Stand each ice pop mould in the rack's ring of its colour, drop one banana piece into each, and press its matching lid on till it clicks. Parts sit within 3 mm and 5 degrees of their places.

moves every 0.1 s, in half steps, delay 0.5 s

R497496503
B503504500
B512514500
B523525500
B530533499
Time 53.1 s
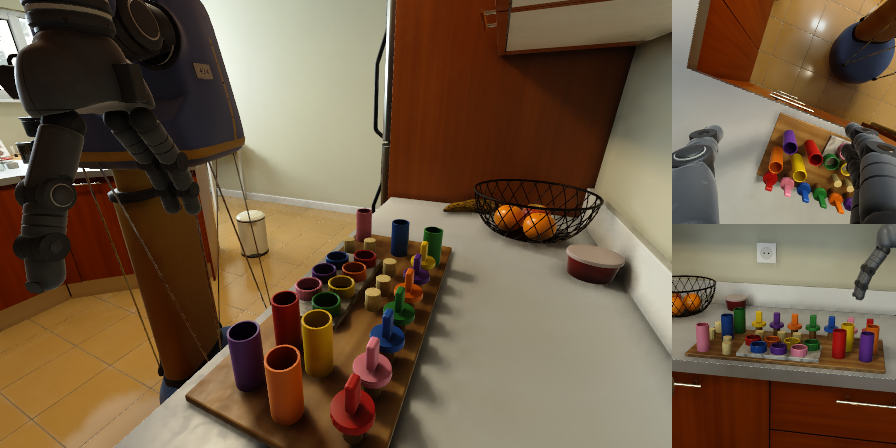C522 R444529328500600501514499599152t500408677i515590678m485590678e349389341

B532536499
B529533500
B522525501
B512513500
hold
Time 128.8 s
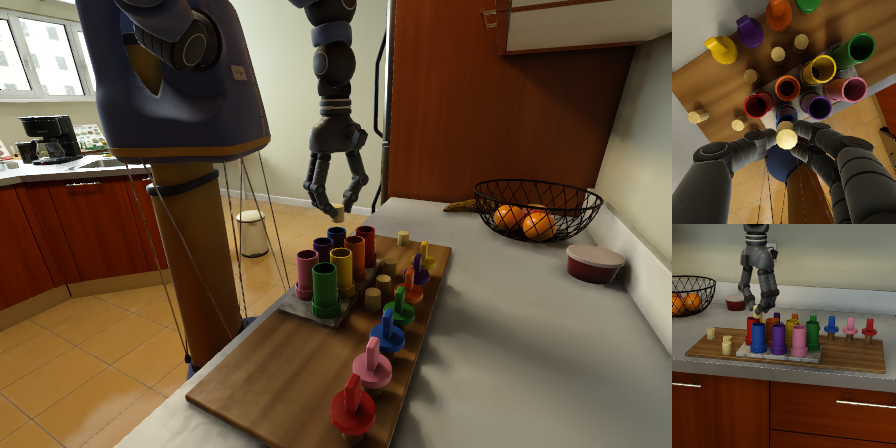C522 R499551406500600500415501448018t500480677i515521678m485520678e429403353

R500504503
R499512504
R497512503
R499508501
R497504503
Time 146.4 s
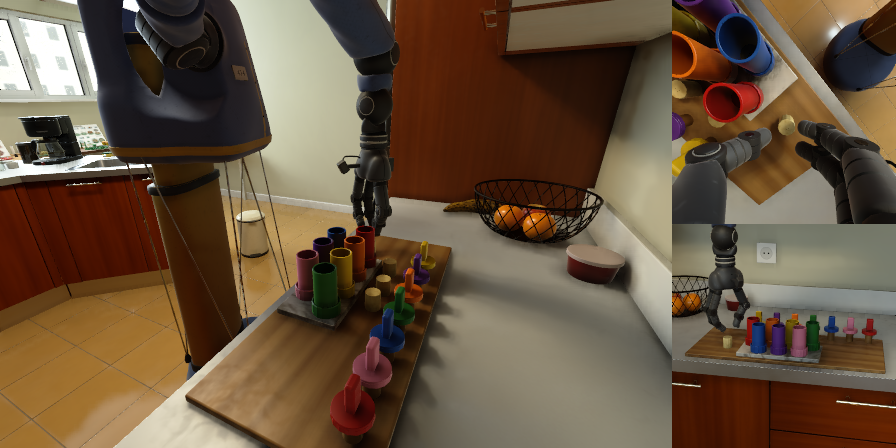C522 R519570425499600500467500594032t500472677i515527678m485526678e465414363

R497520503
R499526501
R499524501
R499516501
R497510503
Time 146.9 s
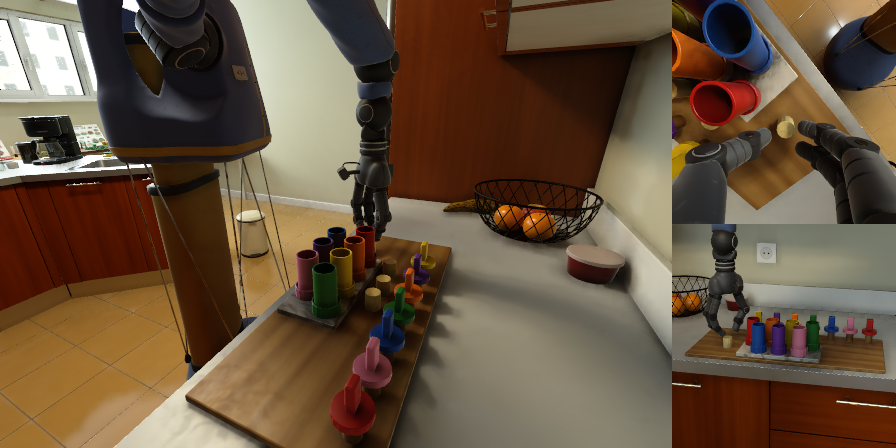C522 R519572425500600500467500594032t500472677i515527678m485526678e465415363

hold
hold
hold
hold
R499500501t500505500i500495500m500495500
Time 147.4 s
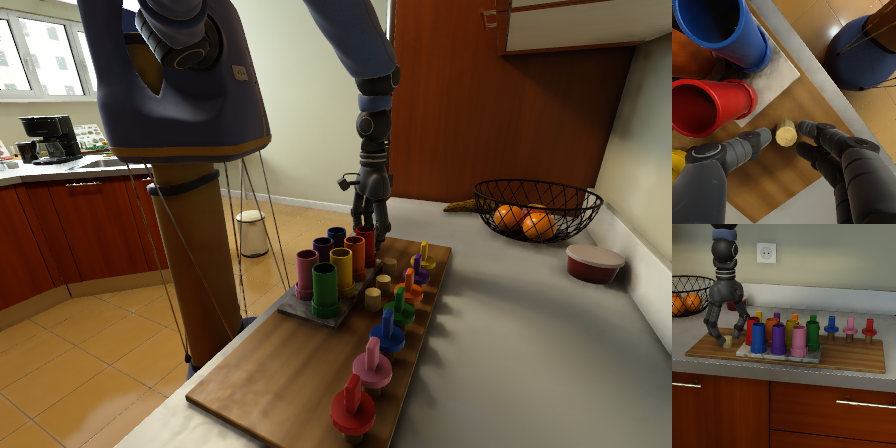C522 R519578425500600500467500594032t500472677i515527678m485526678e468419363

R500502503t500506500i500494500
Rt500506500i500494500m500495500
Rt500506500i500494500m500495500
Rt500501500i500499500m500495500
Rm500495500
Rt500504499i500496499m500499500
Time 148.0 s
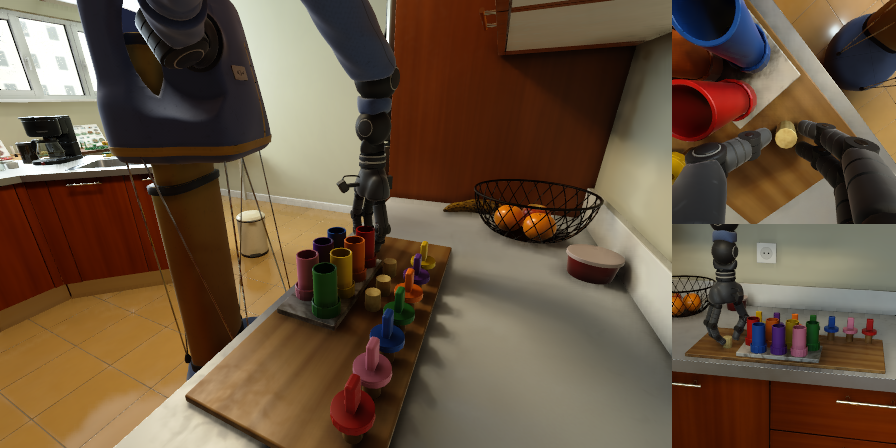C522 R519578425500600500467500594027t500475677i515524678m485524678e468419363

R499496501t500508497i500494498m500498498
R499478501500502500500t500507498m500499499
R497456503499508499500m500497498
R497436503499516499500m500497499e467476489
R497424500500520500500
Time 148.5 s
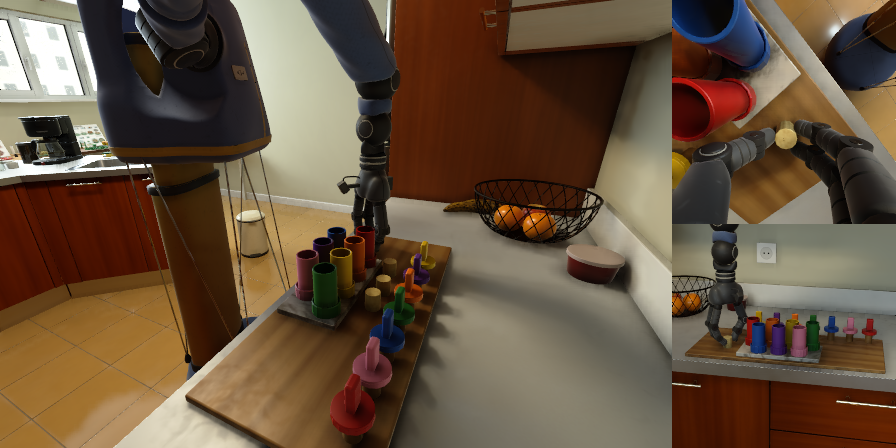C522 R519579425500600500467500594020t500477677i515522679m485518679e468419363

R492418488501526501500
R486418468500528500500t500506498m500497499
R480430446499530501500i500494498m500496499
R473444429499530501500e408504458
R470456420499530501500
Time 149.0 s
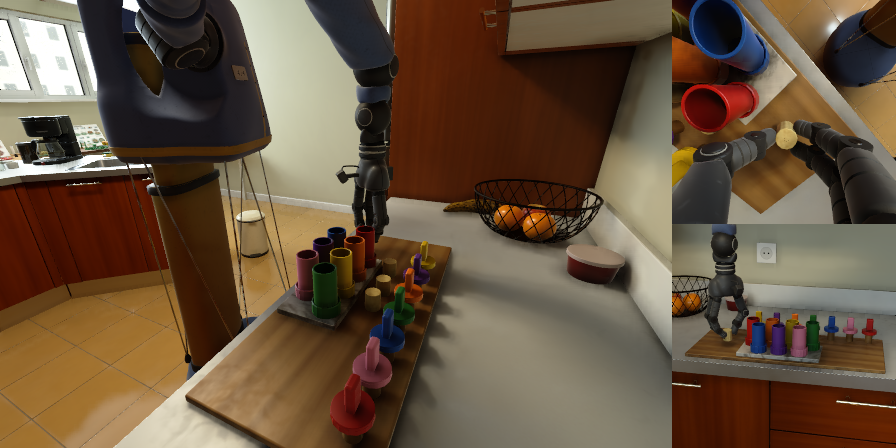C522 R519566425501600500477500597018t500479677i515521679m485519678e462413361

R469466419499528501500
R472476425499526501500
R473486432499524501500
R480506446499522501500
R486524462499518501500
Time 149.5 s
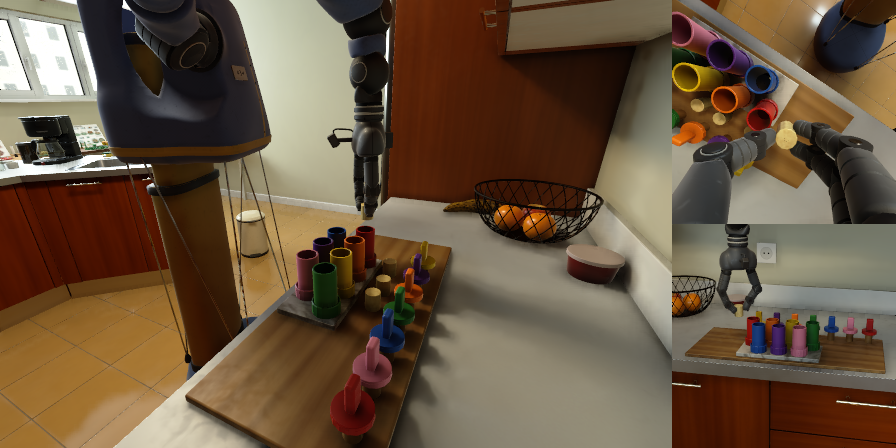C522 R515550412501600500501500600018t500479677i515521678m485519678e438410352

R492532482499512501500e497528492
R496528496497508500500e503522494
R497514500
hold
hold
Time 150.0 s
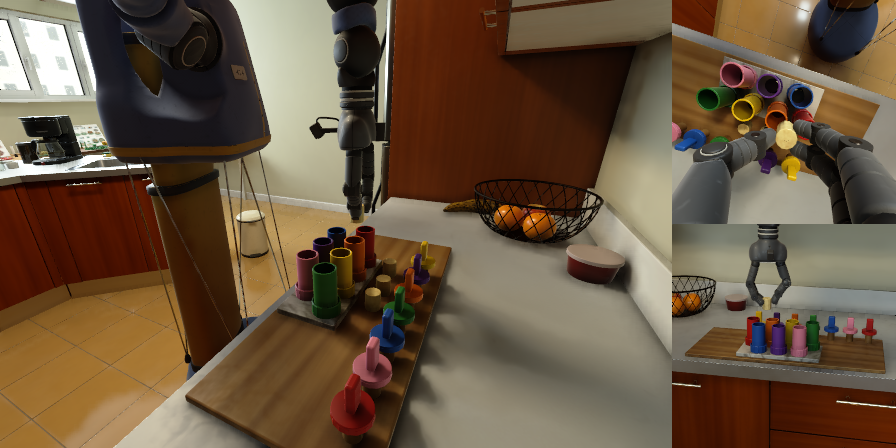C522 R508548393501600501524499597018t500479677i515521678m485519678e422417346

hold
R496506504
R496512504
R497512503
R499508501
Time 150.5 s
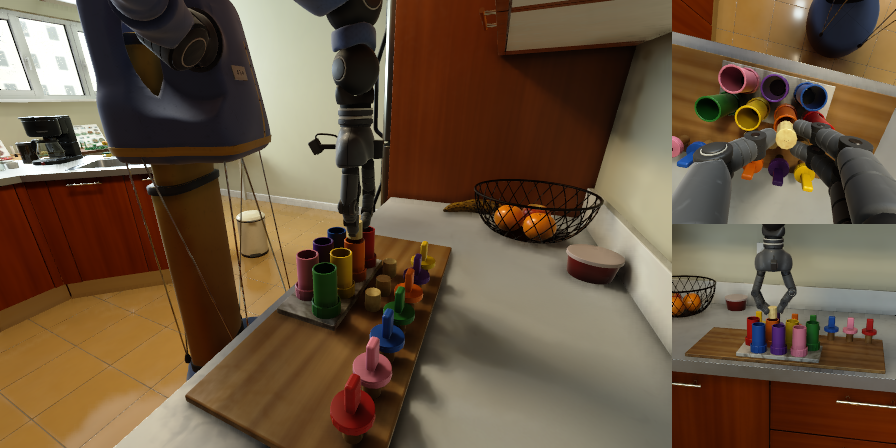C522 R508553391500600500528500596018t500479677i515521678m485519678e422419345

R497504503
hold
hold
hold
R500500503t500503499i500497499m500498499
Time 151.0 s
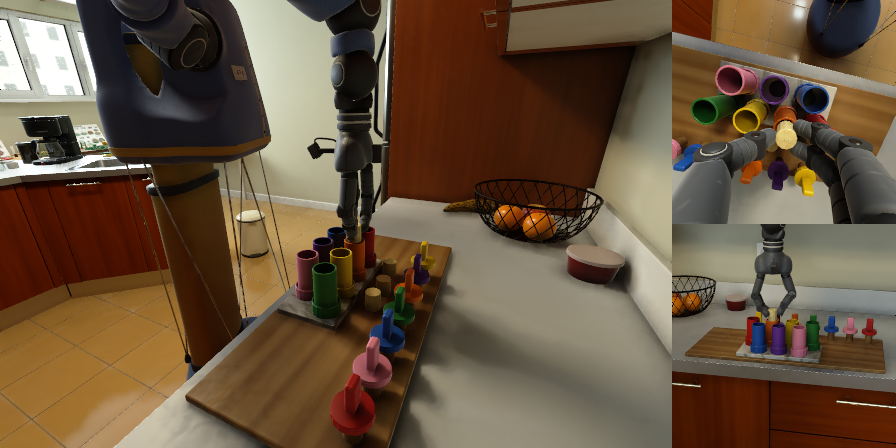C522 R508556391500600500528500596018t500479677i515521678m485519678e423420345

R500502503t500499500i500499500m500499500
Rt500498500i500502500m500502500
Rt500498500i500503500m500503500
Rt500497500i500504500m500505500
R499494504t500494500i500505500m500506500
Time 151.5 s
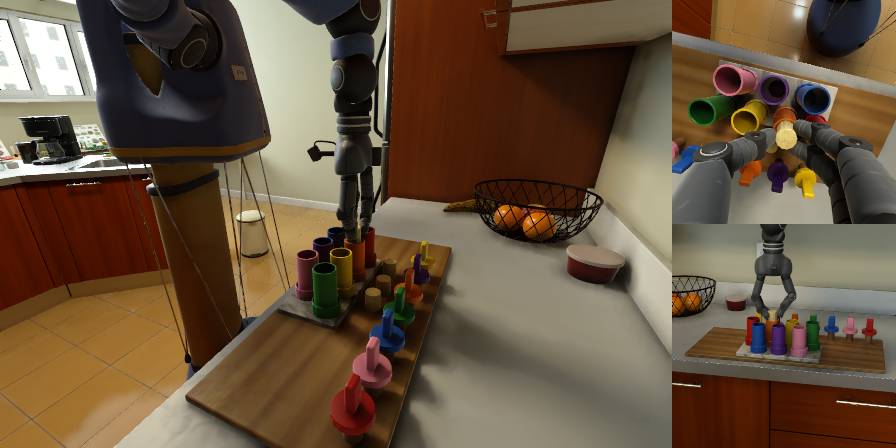C522 R508557392500600500528500596019t500479677i515521679m485519678e424420345

R509480505t500496500i500503500
R523466510500502500500
R550476519t500500499
R575496525500504500500
R577526525500504500500i500500499
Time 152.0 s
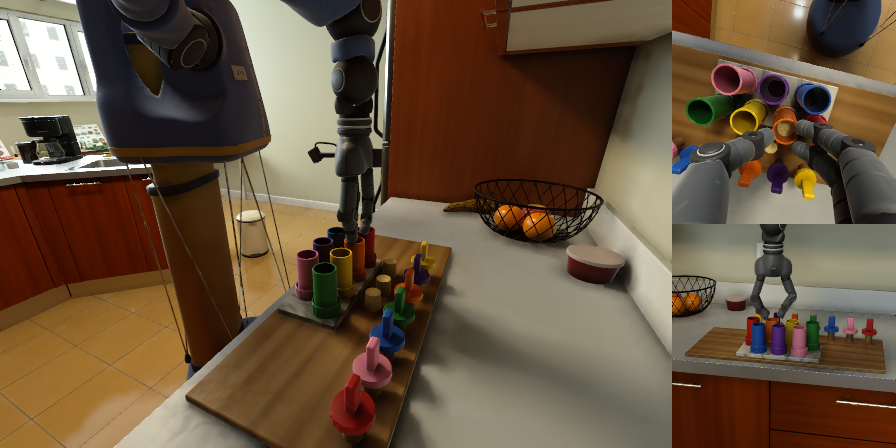C522 R508557392500600500528500596030t500473677i515526679m485525678e424420345

R563548520500504500500e580516522
R534560510
R510560504500504497500e537522507
R496548502e530502512
R494534503e522500509
